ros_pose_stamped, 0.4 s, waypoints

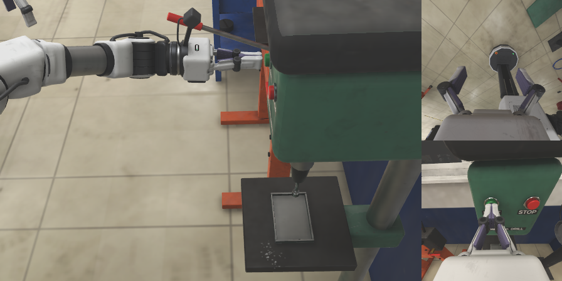R 743 -398 1441, 72 -69 -9, -69 -72 0, 0. L 564 248 1341, 0 0 -100, 0 -100 0, 96. Camera 237 -823 1975, 44 49 -76, 71 -70 -4
right_pose: {position: {x: 0.7431, y: -0.3981, z: 1.4410}, orientation: {x: 0.684, y: -0.275, z: 0.626, w: 0.254}}
right_gripper: {position: 0.0000}
left_pose: {position: {x: 0.5642, y: 0.2480, z: 1.3414}, orientation: {x: -1.000, y: 0.000, z: 0.001, w: 0.000}}
left_gripper: {position: 0.0960}

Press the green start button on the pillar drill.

right_pose: {position: {x: 0.7526, y: -0.4075, z: 1.4423}, orientation: {x: 0.683, y: -0.273, z: 0.628, w: 0.254}}
left_pose: {position: {x: 0.5627, y: 0.2488, z: 1.3419}, orientation: {x: -1.000, y: 0.000, z: 0.001, w: 0.000}}
